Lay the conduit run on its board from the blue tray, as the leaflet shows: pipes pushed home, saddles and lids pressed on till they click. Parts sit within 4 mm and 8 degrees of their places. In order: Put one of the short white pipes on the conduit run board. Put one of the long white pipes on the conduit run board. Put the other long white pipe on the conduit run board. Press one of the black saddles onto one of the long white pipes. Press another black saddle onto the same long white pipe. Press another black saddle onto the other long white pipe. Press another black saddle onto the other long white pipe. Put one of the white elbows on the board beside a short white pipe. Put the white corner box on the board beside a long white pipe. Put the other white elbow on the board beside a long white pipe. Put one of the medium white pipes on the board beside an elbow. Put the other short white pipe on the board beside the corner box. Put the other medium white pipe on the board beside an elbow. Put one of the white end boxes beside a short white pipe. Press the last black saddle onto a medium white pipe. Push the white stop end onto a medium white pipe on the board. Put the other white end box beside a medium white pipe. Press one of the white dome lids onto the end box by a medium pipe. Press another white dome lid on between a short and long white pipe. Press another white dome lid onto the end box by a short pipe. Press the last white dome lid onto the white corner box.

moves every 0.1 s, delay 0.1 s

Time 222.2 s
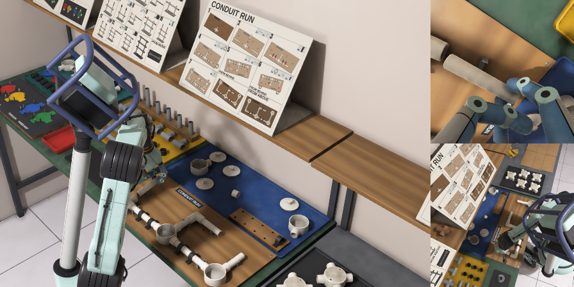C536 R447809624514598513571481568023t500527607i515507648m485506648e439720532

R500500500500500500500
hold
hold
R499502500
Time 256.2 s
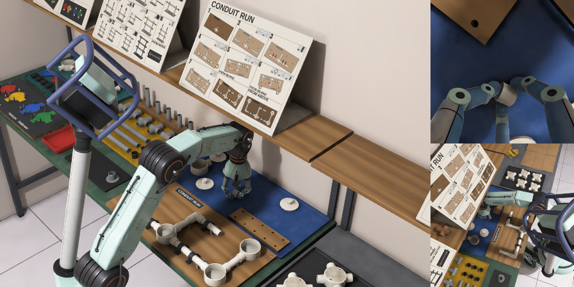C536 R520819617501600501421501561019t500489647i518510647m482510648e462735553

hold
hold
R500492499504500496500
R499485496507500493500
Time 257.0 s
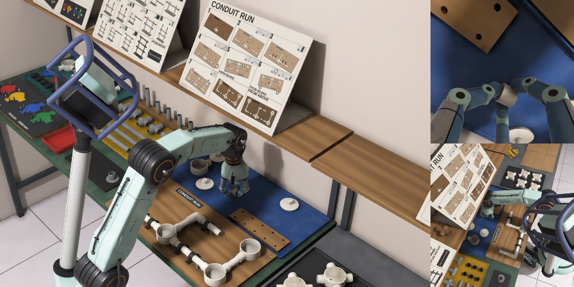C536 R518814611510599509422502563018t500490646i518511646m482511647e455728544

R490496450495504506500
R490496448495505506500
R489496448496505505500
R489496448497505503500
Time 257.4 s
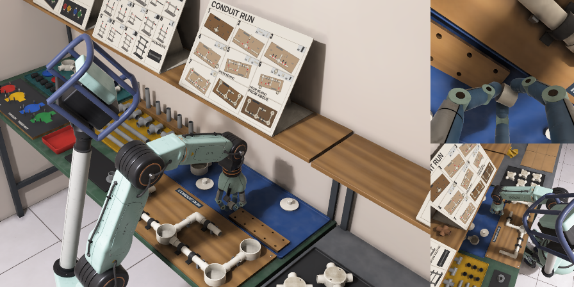C536 R514812590503600503427500568018t500490646i518511646m482511647e449723534

R490496451498504501500
R490498455498504500500
R492502466499503500500
R495507476499502501500
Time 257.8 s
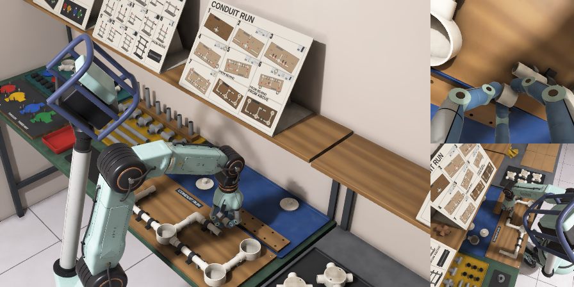C536 R510810569502600501431500573018t500490646i518511646m482511647e438719525

R498513488499501501500
R500515496
R500511500
hold
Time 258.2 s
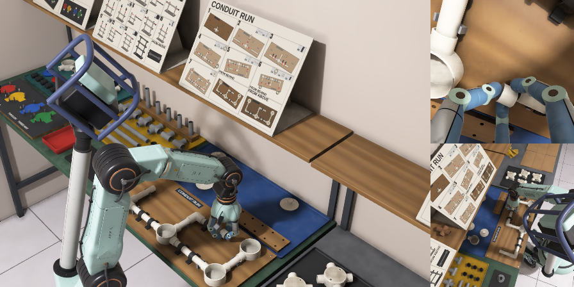C536 R509815562501600501433500574018t500490646i518511646m482511647e437718524

R500500500
hold
hold
R499501501500499499500
R498502501
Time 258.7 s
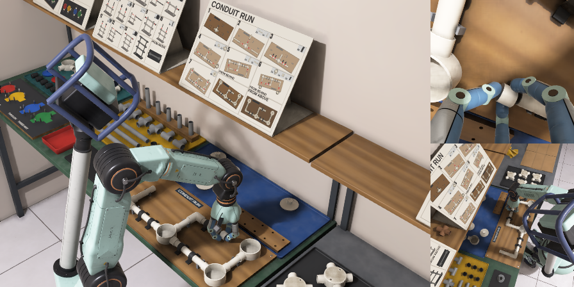C536 R509816562501600500433500574018t500490646i518511646m482511647e437718524

R498503500499499499500
R499503500
R499502501500500500500
R499502501
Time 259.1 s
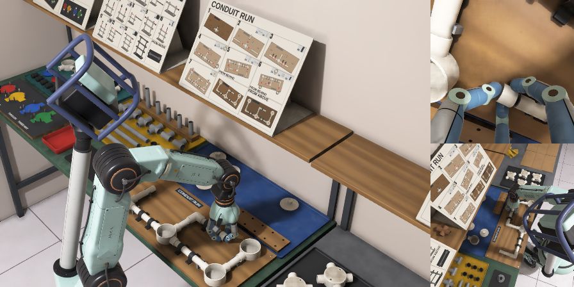C536 R508817563502600500432502573018t500490646i518511646m482510647e437718524

R500502500t500500501i498498500m503498499
R500500500i497497501m504498499
Rt500500501i496496501m506497498
Ri494496499m508497497
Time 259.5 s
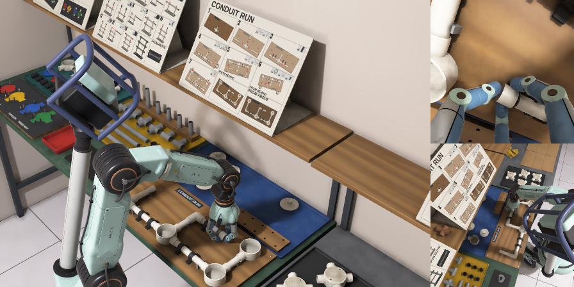C536 R508817563502600500432501573019t500489648i519510648m482510647e437718524

Rt500502498i492496497m509497496
Rt500503497i490497495m510498496
hold
hold
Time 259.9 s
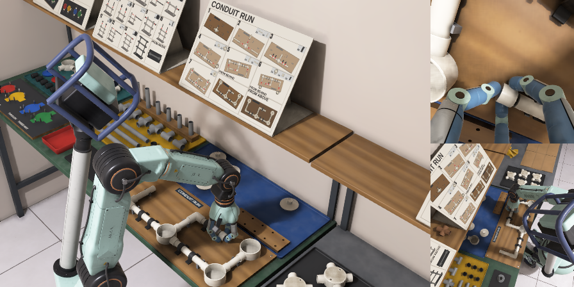C536 R508817563502600500432501573018t500489647i518508648m483509647e437718524

R500500501500501500500t500501500i497502499m501500500
R499500502500502500500t500502501i496503498m502500500
R498500503500502500500t500503501i494503497
R497499503i492502496m505500499
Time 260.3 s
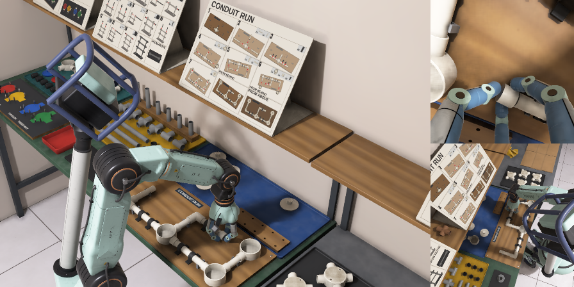C536 R507817563502600500433501574019t500490647i518511647m481510648e437718524

R496499504t500503499i491500496m508499497
R496500504t500502498i491497496m510498496
R497500504
R497500504
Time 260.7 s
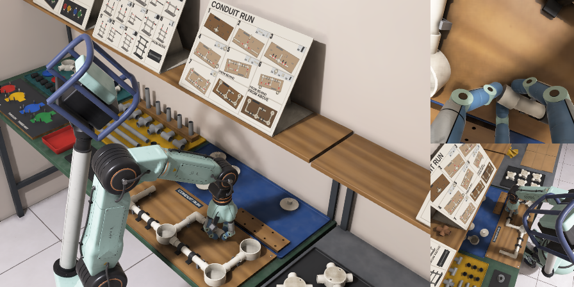C536 R506817565502600500433502575018t500492647i517512646m481511648e436718524

R496500504t500498500i498496501m503498499
R496500504t500497500i497494501m505497498
R496500504t500497500i496493501m506497497
R496500504i493495500m508497497
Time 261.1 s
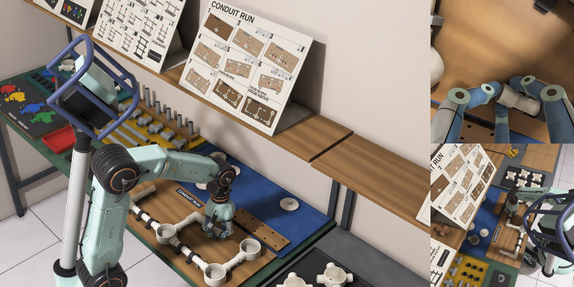C536 R504817567502600500433501575019t500488647i519508648m482509647e436718524

Rt500502499i490498497m509498496
Rt500505499i489503496m510500497
hold
hold
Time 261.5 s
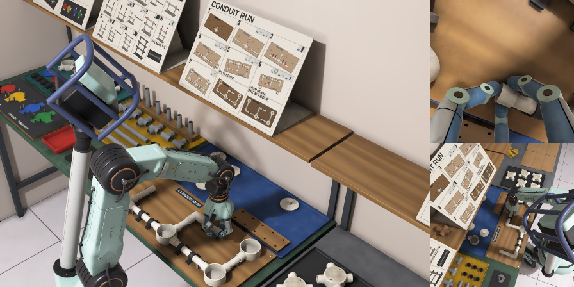C536 R503817567502600500434501575018t500488647i518506648m482509647e436718523

Rt500501500i498502498m502500500
Rt500502499i498504496m503500499
Rt500490500i508507499m491506500
Rt500490497i509507499m492506498
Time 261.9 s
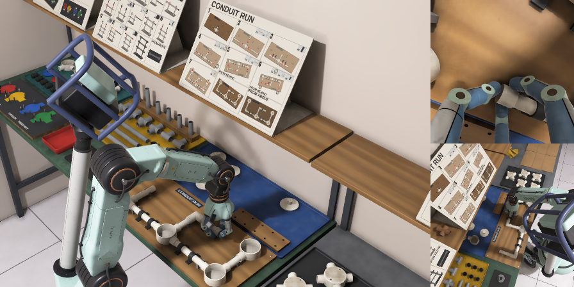C536 R504817567502600500434501575019t500489647i519510646m481510647e436718523

Rt500489497i514507501m492506498
Rt500491499i508503501m493504499
Rt500496502i502501501m497502501
Rt500499502i498499500m499500501
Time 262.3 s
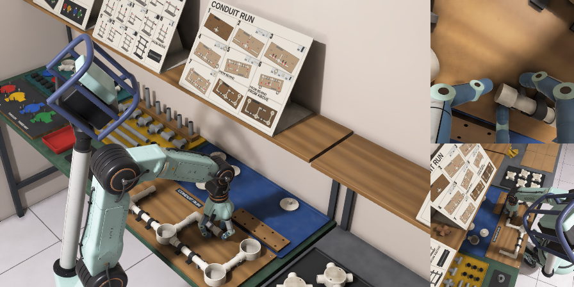C536 R503817567502600500434501575045t500476645i531517647m472516646e436718523

hold
Rt500501500
Rt500501500
Ri499500500
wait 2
R500491501t500483500i507504500m494504500
R500482503t500478500i511507500m489506500
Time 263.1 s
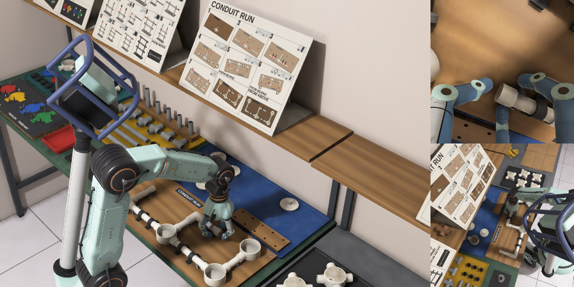C536 R503817567502600500434501575043t500477646i528516647m472516647e436718523

R497480511501499499500m490506500
R495484521
R493487533502499498500
R492491542503498497500
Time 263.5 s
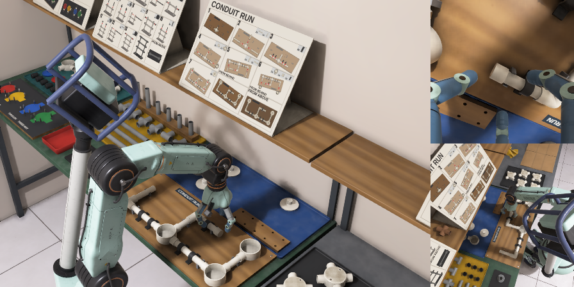C536 R502809574503600501433502574073t500455646i538522647m462522647e434718522

R490496548504497496500
R489500550504497496500
R489501552504497496500
R489501552504498497500
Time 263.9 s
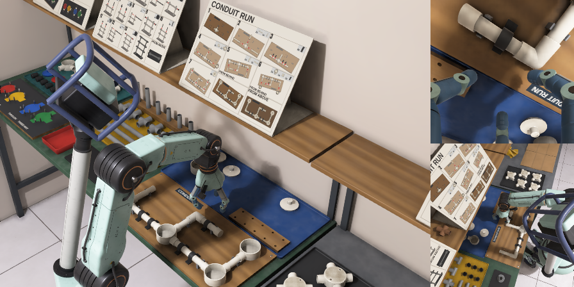C536 R497807595509599506430502571074t500455646i539523647m461522647e439719525

R489501552505498497500
R489501552505497496500
R490501551504497496500
R490501551504497496500
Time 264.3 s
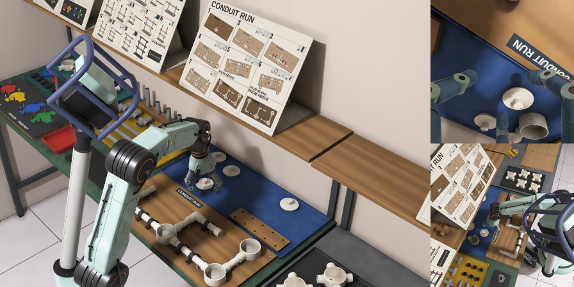C536 R492807618515598512427503569074t500455646i539523647m461522647e444721535

R490502552504497496500
R489501552504497496500
R489502550504498496500
R491502544504498496500
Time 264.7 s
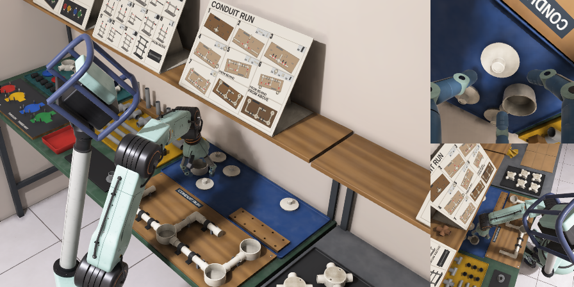C536 R488808641520597517425504566074t500455646i539523647m461522647e447726548

R493502534503498497500
R495503523503498498500
R498502511
hold
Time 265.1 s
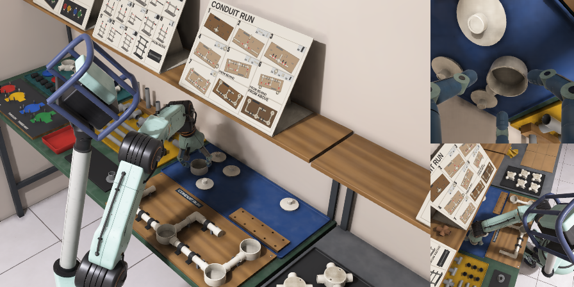C536 R485809654523595521423504564074t500455646i539523647m461522647e447731558

R500500500
hold
R500500500499500501500
R501502501497500503500
R501505502494500506500
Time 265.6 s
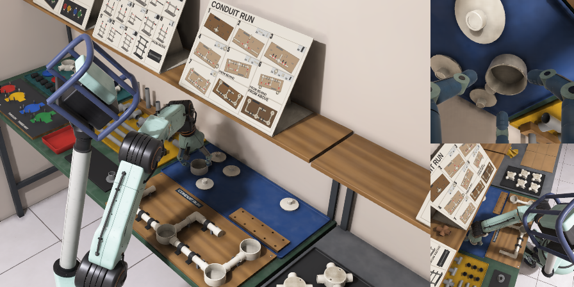C536 R485809654522595521423504564074t500455646i539523647m461522647e447731559

R501507503492500508500
R502507502492499509500
R502509502492499509500
R501512502492500509500
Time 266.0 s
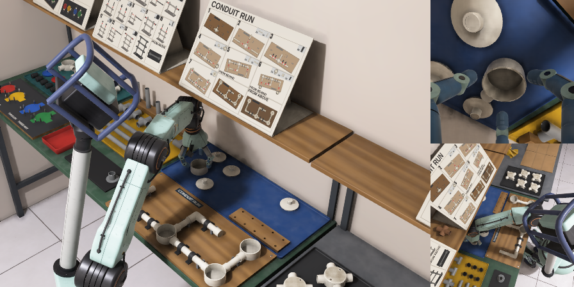C536 R485812655510599510423502563074t500455646i539523647m461522647e450736566

R501514502493500507500
R501513501495500505500
R500507500
R500502500499500501500
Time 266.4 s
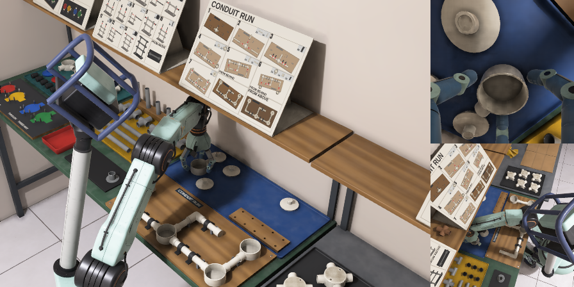C536 R485817655501600500423500563074t500455646i539523647m461522647e453744574

hold
hold
Rt500506500i495497500m505497500
Rt500512500i490494500m510494500
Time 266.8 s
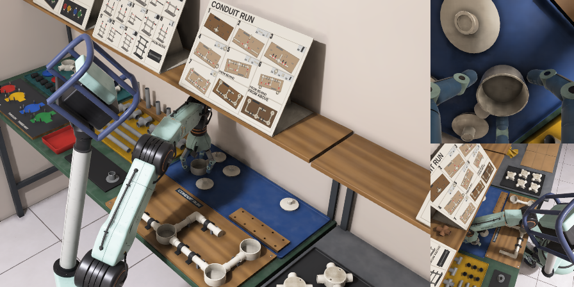C536 R485817655500600500423500563073t500455646i539523647m461522647e454745574

Rt500512500i489494500m510494500
Rt500503500i496497499m504498499
Rt500514496i481489493m519489493
R500501500t500526489i467480482m534480483
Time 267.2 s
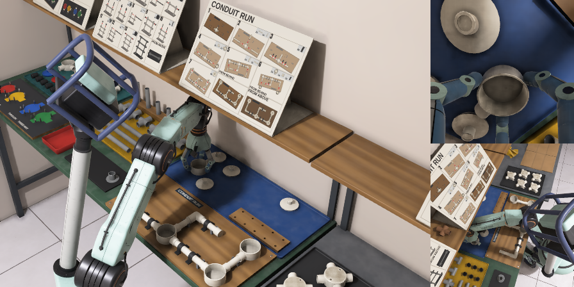C536 R485817655501600500423500563061t500462647i533520647m466520647e454745574

Rt500533485i460477476m540477477
hold
Rt500531486
Rt500530487i462477478
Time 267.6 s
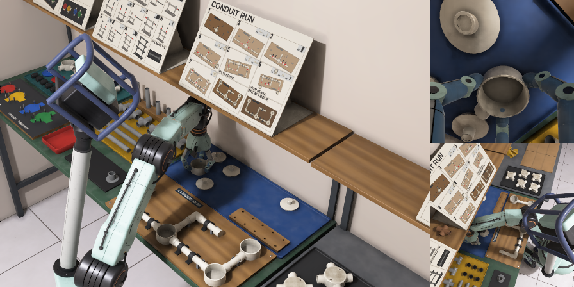C536 R485817655501600500423500563058t500464646i532519646m467519646e454745574

hold
R500499500501500499500
R499494500505500495500
R498488499509501491500
R496486496510508490500
